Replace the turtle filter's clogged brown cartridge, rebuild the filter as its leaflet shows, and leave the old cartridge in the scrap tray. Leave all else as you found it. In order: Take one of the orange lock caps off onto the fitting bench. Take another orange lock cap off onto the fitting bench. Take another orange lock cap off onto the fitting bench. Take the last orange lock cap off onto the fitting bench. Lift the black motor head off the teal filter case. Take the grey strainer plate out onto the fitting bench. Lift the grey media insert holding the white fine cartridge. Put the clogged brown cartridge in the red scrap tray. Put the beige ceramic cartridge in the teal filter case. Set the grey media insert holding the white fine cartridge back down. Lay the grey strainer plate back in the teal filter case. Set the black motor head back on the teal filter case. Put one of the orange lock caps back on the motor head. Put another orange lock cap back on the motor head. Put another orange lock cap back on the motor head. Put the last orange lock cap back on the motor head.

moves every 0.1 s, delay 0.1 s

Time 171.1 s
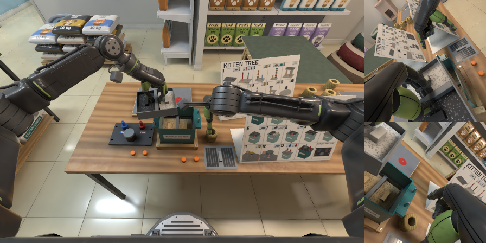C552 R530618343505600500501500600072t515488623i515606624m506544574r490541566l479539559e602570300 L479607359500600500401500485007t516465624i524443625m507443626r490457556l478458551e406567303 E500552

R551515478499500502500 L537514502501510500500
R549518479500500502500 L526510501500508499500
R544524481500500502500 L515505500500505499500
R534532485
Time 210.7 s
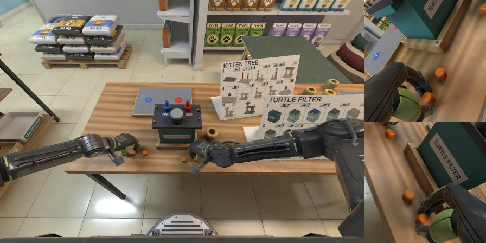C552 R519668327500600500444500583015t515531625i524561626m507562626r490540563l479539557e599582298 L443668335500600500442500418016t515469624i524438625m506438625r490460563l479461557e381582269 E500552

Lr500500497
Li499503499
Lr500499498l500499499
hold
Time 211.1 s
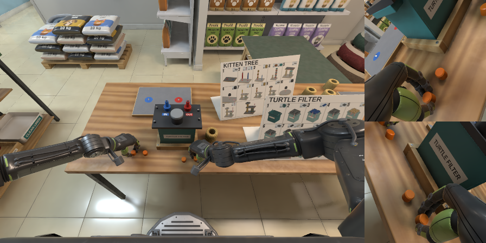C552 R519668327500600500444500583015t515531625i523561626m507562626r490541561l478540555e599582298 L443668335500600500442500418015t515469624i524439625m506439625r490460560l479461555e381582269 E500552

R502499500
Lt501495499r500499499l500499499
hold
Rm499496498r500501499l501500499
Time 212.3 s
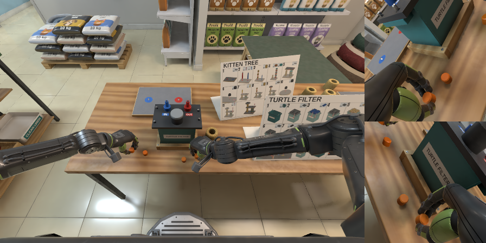C552 R519658327500600501444500583015t515531624i523560626m506562626r490541560l478540554e601576299 L443657335500600500442500418016t516469624i524439625m506439625r490459559l478459554e378577268 E500552

R502461500m500496499 L501460500
R501459500t500507499 L502459500
R501459504e504471503 L504460502
R501462508e503470503 L506463506
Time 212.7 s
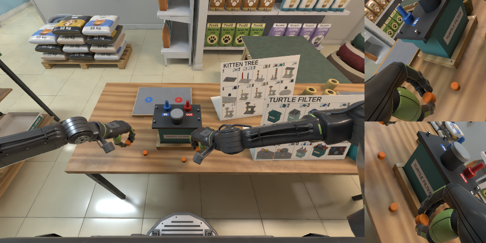C552 R519641328500600501444499583015t515531625i524560625m506562626r490541560l478540554e604564300 L444640335500600500442500418016t516469624i524439625m506439625r490459559l478459554e376571266 E500552

R502466513e502472502 L509468511
R502469519499500500500 L513472515
R502472525 L517477519e510497522
R502475529 L520480523e514497527
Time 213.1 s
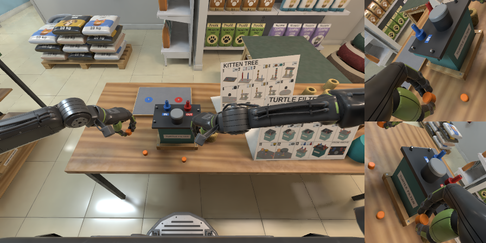C552 R520629335500600500444500583015t515531625i524560625m506562626r490541560l478540554e605556300 L448629340500600500442500418016t516469624i524439625m506439625r490459559l478459554e377569270 E500552

R502480531 L524484527
R502484530 L526488530
R502488526 L527489531
R503490521 L527489531
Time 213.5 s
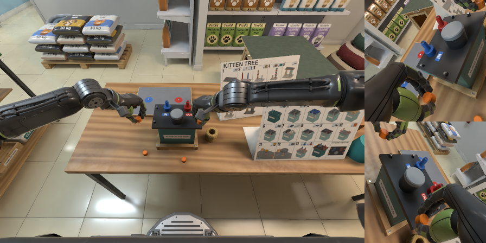C552 R520621349500600500444500583015t515531625i524560625m506562626r490541560l478540554e602548302 L459623354500600499442500418016t516469624i524439625m506439625r490459559l478459554e387569286 E500552

R502492515 L525489529
R501494510 L522490525
R501497505 L519491521
L516493517
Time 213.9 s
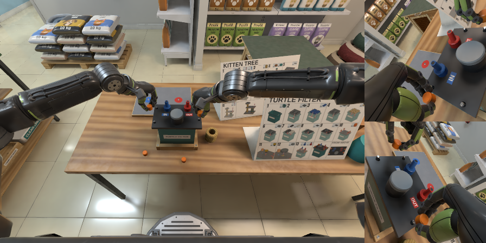C552 R520619354500600500444500583015t515531625i524560625m506562626r490541560l478540554e600547302 L468620365500600499442500418016t516469624i524439625m506439625r490459559l478459554e395569294 E500552

R500499499 L511495513
L508496509
L504497504
L501498500501500500500
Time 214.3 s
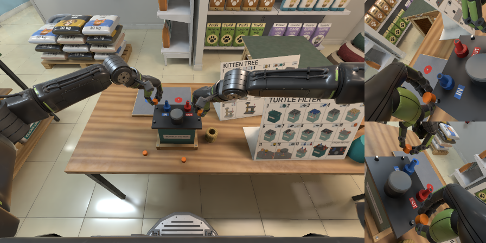C552 R520618354500600500444500583015t515531625i524560625m506562626r490541560l478540554e600547302 L472618370500600500442500418016t516469624i524439625m506439625r490459559l478459554e401569299 E500552

hold
hold
hold
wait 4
R500503498 L499504499
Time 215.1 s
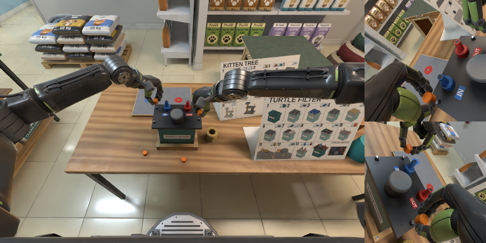C552 R520619354500600500444500583015t515531625i524560625m506562626r490541560l478540554e600547302 L472618370500600500442500418016t516469624i524439625m506439625r490459559l478459554e401569299 E500552

R499508497 L499509499501500500500e500501500
R498510497501500500500e496503503 L499511499
R499508498e495501503 L500509499
R499506499e497504502 L500508499
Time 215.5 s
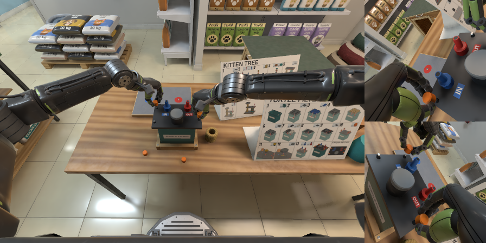C552 R520622353500600500444500583015t515531625i524560625m506562626r490541560l478540554e600548303 L472621371500600501442501418016t516469624i524439625m506439625r490459559l478459554e401569299 E500552

R500507498 L500507498
R500506499 L500505499
R501505499 L500506499
R500503499 L500504499
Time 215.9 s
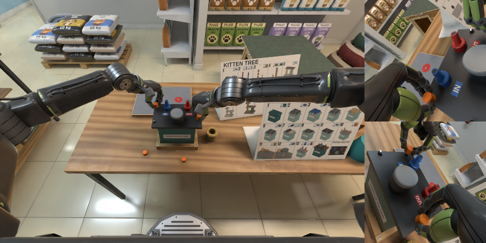C552 R520624353500600501444499583015t515531625i524560625m506562626r490541560l478540554e599550303 L472625371500600501442501418016t516469624i524439625m506439625r490459559l478459554e402571299 E500552

hold
hold
hold
Rt501513496i499494498m500492497 Lt501489497i499506498m499506497
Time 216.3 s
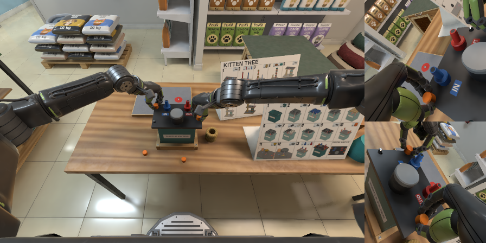C552 R520625353500600501444499583015t515531625i524560625m506562626r490541560l478540554e599550303 L472626371500600501442501418016t516469624i524439625m506439625r490459559l478459554e402571299 E500552

R500500499t502522492i498490496m499488494r500501499 Lt502479493i499510496m499511495
R500503499t503529488i497487494m499485492r500501498l500501499 L501503499t503473490i498513495m499513494r500499499l501500499
R500506498l500501498 L501506499r500499498l500499498
R500508498500500499500i498487495m500485493r500501498 L501508499t502475490
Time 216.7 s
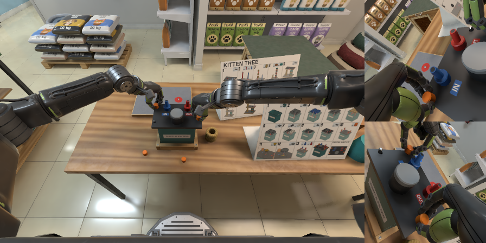C552 R520626353500600501444499583012t515533624i523559625m506561625r490542559l478540554e599550304 L472626371500600501442501418012t516468624i524440625m506441624r490459559l478459553e402572299 E500552

R500508499r500501498l500501498 L500508499r499499498
R501508499 L500508499l500500499
R501507499
R501503498 L501504499
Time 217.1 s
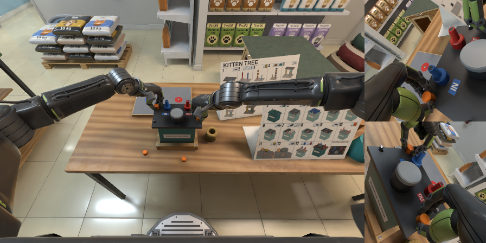C552 R520627355500600502444499583012t515533624i524558624m507561625r490543556l478542551e599552305 L472627372501600502442502418012t516467624i524440625m505441624r490457557l478458552e402573300 E500552

R501499498 L501500499
R500496498 L500497499
R500494498 L500494499
R500494498 L501494499
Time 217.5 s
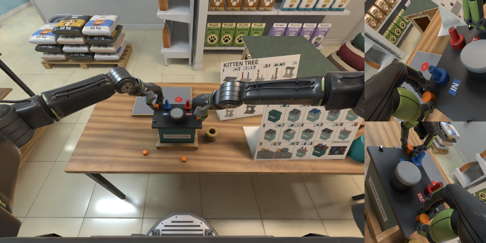C552 R520627354501600501444500583012t515533624i524559625m507561625r490543556l478542551e599551304 L472627371500600501442501418012t516468624i524440625m505441624r489457556l478458551e402572299 E500552

R500494498 L501494499
L501494499501500500500
hold
R500498498 L500498498500500500500
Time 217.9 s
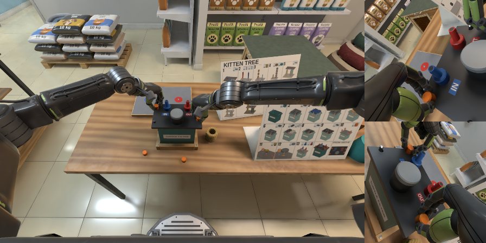C552 R520627353501600500444500583012t516533624i524559625m507561625r490543556l478542551e599551303 L472627370500600501442501418012t516468624i524440625m505441624r489457556l478458551e402572298 E500552

hold
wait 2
R500499499
hold
hold
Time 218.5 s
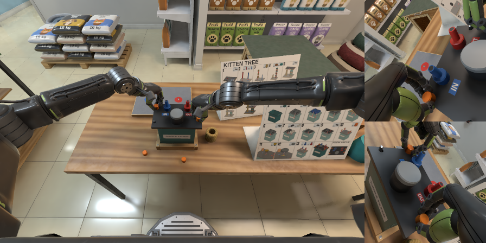C552 R520627353501600501444500583012t516532624i524559625m507561625r490543556l478542551e599551304 L472627370500600501442501418012t516467624i524440625m505441624r489457556l478458551e402572298 E500552

hold
L500499499
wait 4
Rt500516495i499493498m499492497 Lt500486496i498507498m500506498
Rt500502500i500499500m500499500 Lt500499500i500501500m500501500
Rt500498500i500502500m500502500 Lt500502500i500498500m500498500
Rt500496500i500504500m500504500 Lt500504500i500496500m500496500
Rt500492499i500509499m500509499r500499502l500499501 Lt500508500i500491500m500490500r500501502l500500501
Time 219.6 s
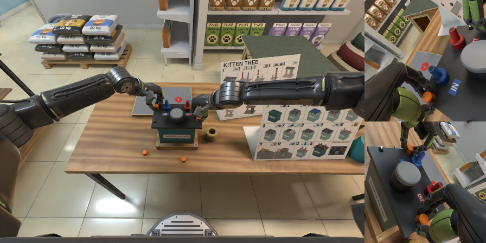C552 R520627353501600501444500583018t516530625i524561625m507563626r490543556l478542551e599551304 L472627370500600501442501418017t516470624i524438625m505439624r489457556l478458551e402572299 E500552

Rt500489499i500512500m500511499l501498503 Lt500510500i500489500m501488500l501502503
Rt500493500i500508501m499507500r500498506l501498506 Lt500506500i500493500m501492500r500502506l501502505
Rt500497500r500499504l500500504 Lr500500504l501501503
Rt500501500l500500502 Lm500500501r500501503l500500502
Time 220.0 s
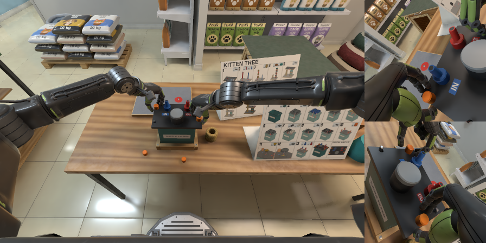C552 R520627353501600501444500583037t515521624i524572625m507573625r490541560l478540555e599551304 L472627370500600501442500418035t515478624i524428625m506428625r490459561l478460555e402572299 E500552

Rr500500502l500500502 Lr500500502l500500502
hold
Rr500500502 Lr500500502
Rr500500502l501500501 Lr500500502l501500502
Rt499500500r500500502l501500501 Lr500500502
hold
R500494499r500499501l500499501 L500494499501500500500r500501501l500500501e501495500
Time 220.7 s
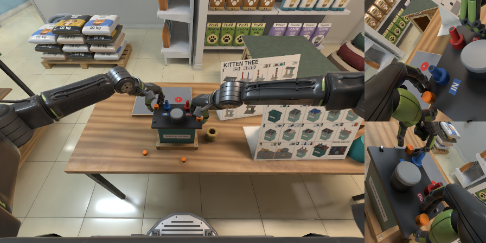C552 R520627353501600501444500583035t515522624i524571626m506572625r490541565l479540558e599551304 L472627370500600501442500418035t515478624i524428625m506429626r490459565l479461559e402572299 E500552

R500485499r500499501 L501485499
R499474497 L500474499
R498469492 L499467496
R492472484500502500500 L495468487
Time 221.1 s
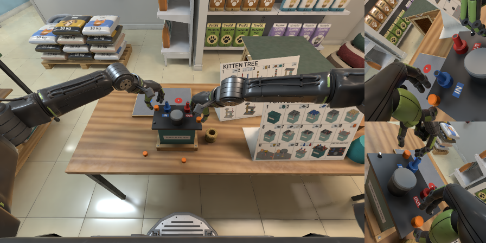C552 R519619352500600501444500583035t515522624i524571626m506572625r490540566l478539559e600547303 L471619370500600502442501418035t515478624i524428625m506429626r490460566l478461559e401569298 E500552

R484493471500506500500 L488487471
R479512462500509500500e487510509 L483506459
R477523460500510500500e481518513 L481516456e473503473
R479529463500509500500e477524514 L482520457499500500500
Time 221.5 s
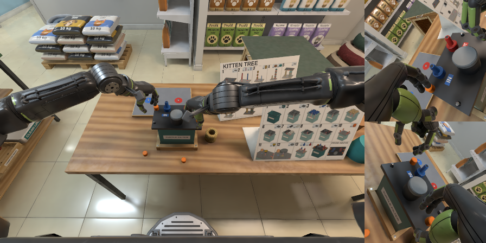C552 R511622338500600500454500589035t515522624i524571626m506572625r490540566l478539559e595550306 L465619356500600502442502418035t515478624i524428625m506429626r490460566l478461559e390568289 E500552

R482535468500508500500 L483521457
R487541474499507500500 L485524459
R490544481 L486528463499500500500
R494546488e487534500 L490536472
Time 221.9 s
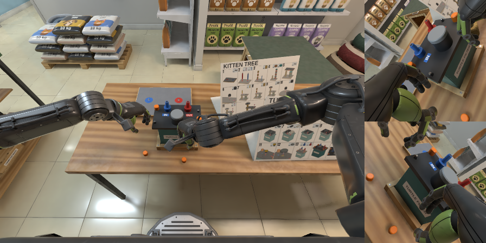C552 R505639328500600500462501593035t515522624i524571626m506572625r490540566l478539559e587565310 L459630339500600501443501418035t515478624i524428625m506429626r490460566l478461559e382571277 E500552

R498545494e490531497 L495543484
R501539498e494525496 L499546494
R501529499e496518497 L501546498
R501517499501500501500e497510498 L501538499
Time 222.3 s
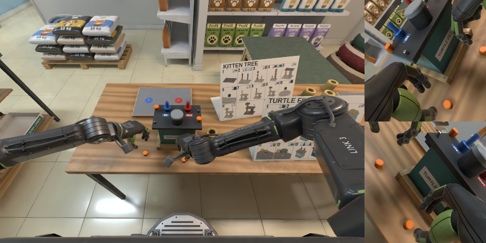C552 R504656326501600499462501593035t515522624i524571626m506572625r490540566l478539559e583576308 L457650335500600500442500418035t515478624i524428625m506429626r490460566l478461559e382579274 E500552

Re499504499 L501527499
L501515499
R501499499 L501506499
hold
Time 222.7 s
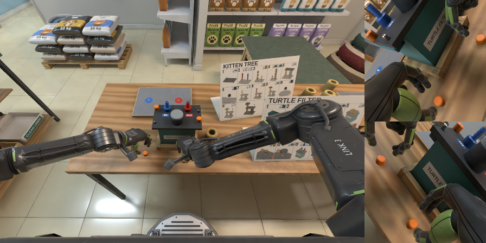C552 R504658326500600500462500593035t515522624i524571626m506572625r490540566l478539559e583577308 L457658334500600500442500418035t515478624i524428625m506429626r490460566l478461559e384582275 E500552

hold
hold
L501499499
hold
L502499499
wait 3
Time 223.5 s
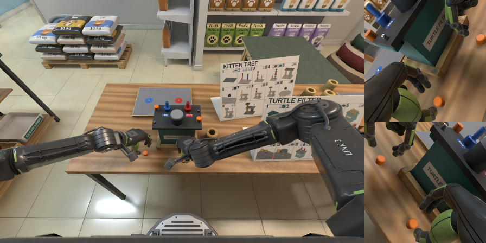C552 R504658326500600500462500593035t515522624i524571626m506572625r490540566l478539559e583577308 L457658335500600500442500418035t515478624i524428625m506429626r490460566l478461559e384583275 E500552

R501507499 L501506499
R501515499 L501514499500500499500
R501519499 L502519499
R501518499 L501518500
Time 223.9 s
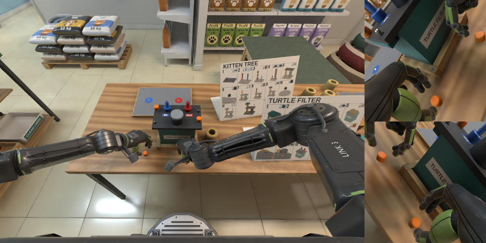C552 R505663326500600500462500593035t515522624i524571626m506572625r490540566l478539559e582581307 L457664335501600500442500418035t515478624i524428625m506429626r490460566l478461559e386586275 E500552

R501515499 L501515499
R500511499 L501511499
R500505499 L501505499
hold
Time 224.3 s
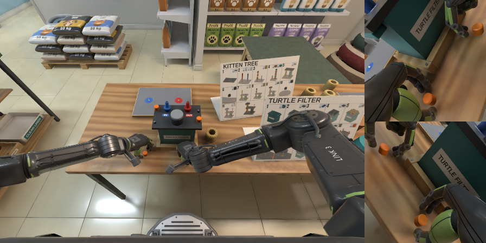C552 R504669326500600500462500593035t515522624i524571626m506572625r490540566l478539559e582584306 L457669335501600500442500418035t515478624i524428625m506429626r490460566l478461559e387588275 E500552

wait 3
Rt500504500i500493499m500495500 Lt500496500i500504500m500505500
hold
Rt500504500i500494500m500495500 Lt499496500i500504500m500506499
Rt500503500i500496500m500495500 Lt499496500i500504500m500506499
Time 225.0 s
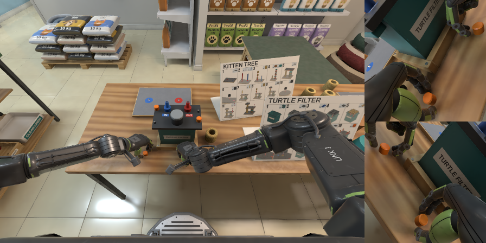C552 R505669326500600500462500593028t515524624i524566625m506569625r490540566l478539559e582584306 L457669335500600500442500418029t516476624i524431625m506432626r490460566l478461559e387588275 E500552

Rt500503500i500496500m500495500 Li500504500m500505500
Rt500503500i500495500m500495500 Lt500497500i500504500m500504500
Rt500504500i500495500m500495500 Lt500496500i500504500m500504500
Rt500504500i499495500m500495500 Lt500496500i500504500m500505500
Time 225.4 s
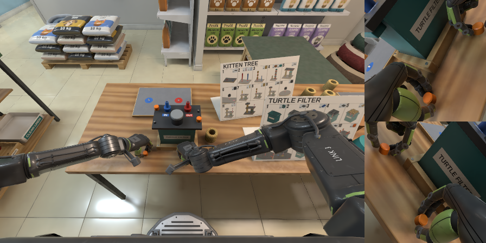C552 R505669326500600500462500593019t515528624i524561625m506563625r490540566l478539559e582584306 L457669335500600500442500418020t515472624i524436625m506438625r490460566l478461559e387588275 E500552

Rt500499500m500495500 Lt500496500i500504500
Rt500503499i499498499m500499499 Lt500501500i500505500m500499500
Rt501507498i499498499m500499498r500500498l501501498 Lt500496499i499501500m500501499
Ri500499499r500500497 Lt501493498i499501499m500502498r500500497l501500498
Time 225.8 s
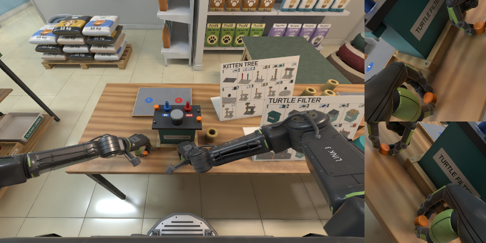C552 R505669326500600500462500593017t515527624i524558626m506559626r490540566l478539559e582584306 L457669335501600500442500418016t515471625i524439626m506441626r490460566l478461559e387588275 E500552

Rt501508498i500497499m500497499l501500497 Lt501493498i499500499m500502499
Rt500506499r500500497l500500498 Lt501494499i500502499m500503499r500500497l501500497
Rr500500497l500500498 Lt500496499r500499498
Ri499496499l500500498 L501499499i500504499r500499498l500499498
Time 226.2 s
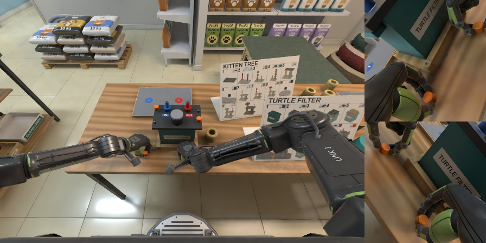C552 R505669326500600500462500593015t515529624i524559625m506560625r490540562l479539556e582584306 L457669335500600500442500418015t515469624i524438625m506440625r490460563l479461557e387588275 E500552

hold
R501496499t501507499r500501498l500501498 L501496499
R501490499e500492503 L501490499
R501483499e501487505 L500483499
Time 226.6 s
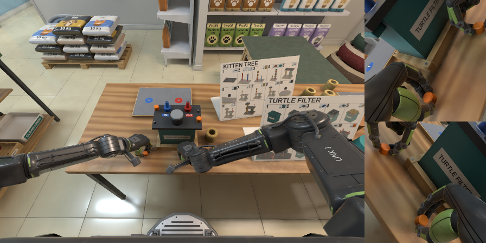C552 R505668326500600500462500593015t515529624i524558625m506560625r490540560l479540554e582584306 L457669335501600500442500418015t515470624i524439625m506441625r490459561l479460555e387588275 E500552

R501478499 L501477500
R501472499 L501471499e494484503
R501465499 L501465499
R501460500 L501461499
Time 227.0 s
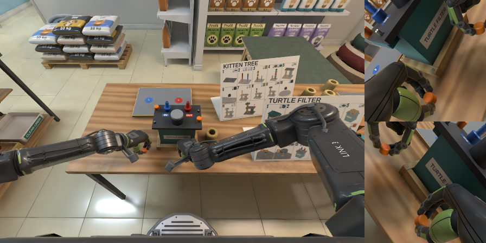C552 R504657326500600500462500593015t515529625i524558625m506560625r490541559l479541553e584576308 L457658335501600500443501418015t515470624i524439625m506441625r490459561l479460555e384581275 E500552

R502457501e506471505 L501457499
R503457503e507469504 L501455499
R504460507e507471502 L501456499500500501500
R506464513e509472500 L503459502
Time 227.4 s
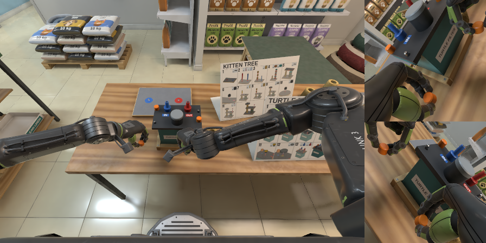C552 R505642327500600500462499593015t515529625i524558625m506560625r490541559l479541553e586567309 L457642335501600501443501418015t515470624i524439625m506441625r490459561l479460555e381575274 E500552

R508468518 L506463505
R511471524 L509469509
R513475530 L513475512
R514479534 L516480516
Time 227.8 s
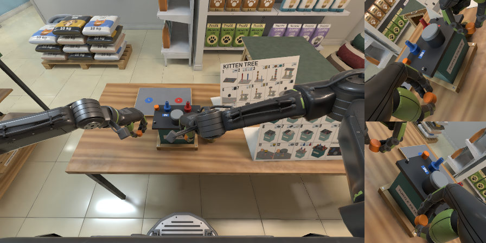C552 R509627336500600500462500593015t515529625i524558625m506560625r490541559l479541553e592554308 L460625338500600500443500418015t515470624i524439625m506441625r490459561l479460555e382569279 E500552

R515482536 L520485519
R516483537500500500500e504484497 L521489521
R515484536e502486498 L519494519
R514486532 L515497516
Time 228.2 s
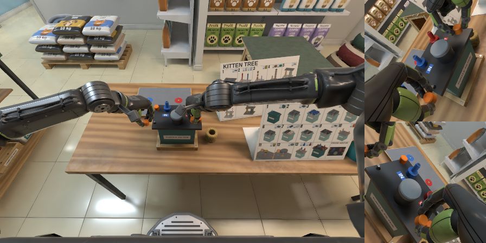C552 R514620350500600500462500593015t515529625i524558625m506560625r490541559l479541553e594549307 L467620345500600500443500418015t515470624i524439625m506441625r490459561l479460555e387569286 E500552

R512490528 L511498511
R509495523 L507498506
R507500517
R505504511 L501499499
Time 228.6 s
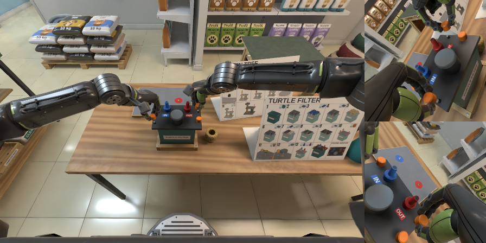C552 R519616363500600500462500593015t515529625i524558625m506560625r490541559l479541553e594547306 L472619351500600500443500418015t515470624i524439625m506441625r490459561l479460555e392570291 E500552

R503507506
R502507502
R501504499
hold
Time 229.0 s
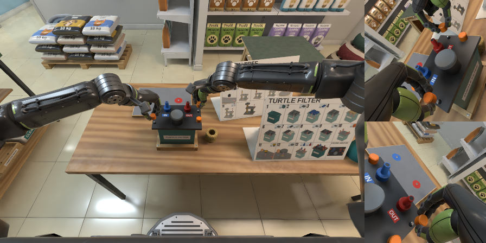C552 R520619366500600500462500593015t515529625i524558625m506560625r490541559l479541553e594549307 L472619351500600500443500418015t515470624i524439625m506441625r490459561l479460555e392570291 E500552

hold
Rt501507498i500498499r499501500
hold
hold
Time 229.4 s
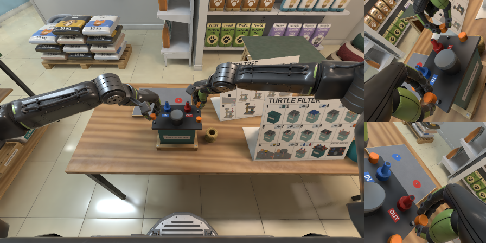C552 R520619366500600500462500593015t515529624i524559625m506560625r490541559l479541553e594549307 L472619351500600500443500418015t515470624i524439625m506441625r490459561l479460555e392570291 E500552

L499499499
hold
L500499499
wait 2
R500503499 L501504499
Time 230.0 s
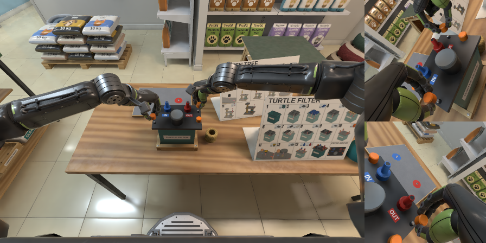C552 R520619366500600500462500593015t515530624i525559625m506560625r490541559l478541553e594549307 L472619351500600500443500418015t515470624i524439625m506441625r490459561l479460555e392570291 E500552

R500508499 L501509500
R499511499499500500500 L500511500499501500500
R499510499 L500509499
R500508498 L501507499
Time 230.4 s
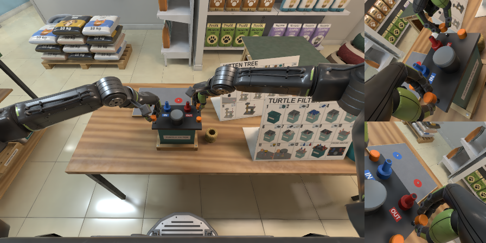C552 R520622366500600499462500593015t515530624i525559625m506560625r490541559l478541553e593551307 L472623351500600500442500418015t515470624i524439625m506441625r490459561l479460555e392571291 E500552

R501506498e498501501 L501507499
R501506498 L501507499
R500505499 L500506499
R500503499
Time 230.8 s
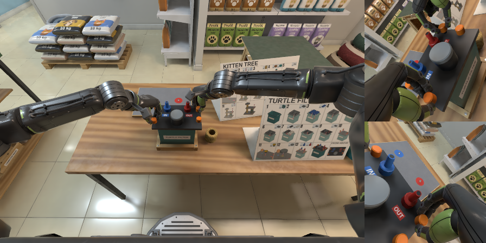C552 R520626366500600499462501593015t515530624i525559625m506560625r490541559l478541553e592553308 L472627351500600499442500419015t515470624i524439625m506441625r490459561l479460555e393573291 E500552

L500500499
Lt501494499m500501500r500499499
hold
Rt501509497i499496499m499496498 Lt501493498i499503499m500503499
